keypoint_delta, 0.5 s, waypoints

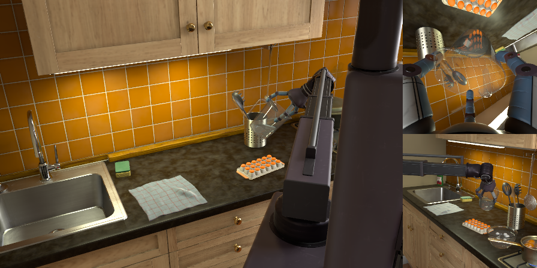R 311 647 1619, -70 67 24, -70 -56 -45, 112, tips 0 -63 146, 54 30 147, -58 34 147. Camera 900, -2 42 91, 100 4 0

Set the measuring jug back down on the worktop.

R248532495639511466593613560t500530498i460478492m538478496
